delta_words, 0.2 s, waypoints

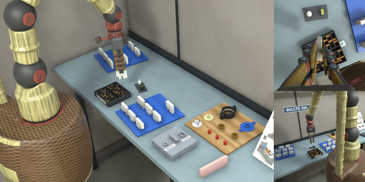R -174 1035 1684, 1 100 -1, 19 -1 -98, 11. Base. Camera 1171, -5 57 82, 100 9 0

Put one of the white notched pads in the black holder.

R left 43 down 7 away 29 ccw 17 tipleft 1 close 4 B500500500
